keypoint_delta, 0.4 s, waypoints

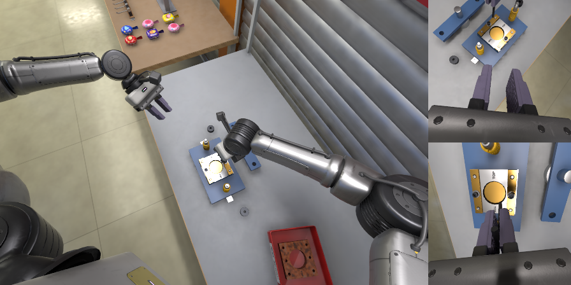R 39 614 236, -21 97 13, 82 10 56, 5. L -160 505 330, 59 71 -38, -54 0 -84, 24. Base. Head 33 66. Camera 798, 0 91 41, 100 0 0

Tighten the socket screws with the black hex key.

R478523524556509468534504475 L500500500500501500500501500 B500500500 E500500
